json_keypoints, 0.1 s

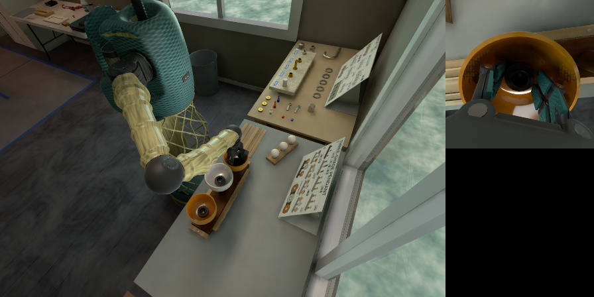R 508 -137 106, 2 0 -100, -47 -88 -1, 61. Base. Camera 828 -752 1144, -33 51 -80, 90 43 -10
{"arm": {"points": [505.6, -136.6, 225.7, 526.6, -101.3, 105.9, 488.5, -172.5, 105.5]}, "base": [0.0, 0.0, 0.000]}

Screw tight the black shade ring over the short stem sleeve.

{"arm": {"points": [505.0, -137.0, 226.1, 527.9, -99.9, 106.6, 486.9, -173.8, 105.7]}}
